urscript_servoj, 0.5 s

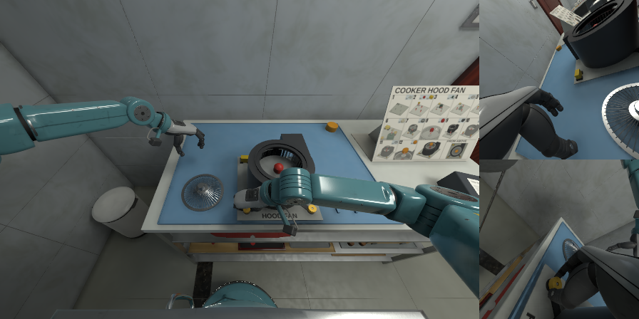R joints 62 36 -82 122 47 -56 1, 381 -23 831, 17 -3 -98, 16 99 0, 8, tips 13 30 124, 16 63 125, 7 44 65. L joints 101 43 -109 84 104 -37 -17, 587 183 904, 0 0 -100, -63 78 0, 60, tips 15 -9 124, 24 -84 125, 7 -84 125. Torso joints 280. Base. Head 0 49. Camera 157 0 1332, 66 0 -75, 0 -100 0
servoj([1.0822, 0.6333, -1.4307, 2.1233, 0.8201, -0.9819, 0.0246]) # right
rq_move(233) # right
set_thumb([0.013, 0.030, 0.124]) # right
set_index([0.016, 0.063, 0.125]) # right
set_middle([0.007, 0.044, 0.065]) # right
servoj([1.7649, 0.7455, -1.9091, 1.4736, 1.8153, -0.6417, -0.2898]) # left
rq_move(97) # left
set_thumb([0.015, -0.009, 0.124]) # left
set_index([0.024, -0.084, 0.125]) # left
set_middle([0.007, -0.084, 0.125]) # left
set_torso([0.280])
set_base([0.000, 0.000, 0.0000])
set_head([-0.0001, 0.8505])

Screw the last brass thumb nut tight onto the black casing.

servoj([0.9905, 0.5966, -1.3804, 2.1827, 0.5799, -1.1414, 0.3298]) # right
rq_move(255) # right
set_thumb([0.021, 0.057, 0.113]) # right
set_index([0.020, 0.036, 0.113]) # right
set_middle([0.007, 0.045, 0.063]) # right
servoj([1.7651, 0.7450, -1.9094, 1.4736, 1.8148, -0.6417, -0.2890]) # left
set_thumb([0.016, -0.008, 0.124]) # left
set_base([0.000, 0.000, 0.0001])
set_head([-0.0028, 0.8524])
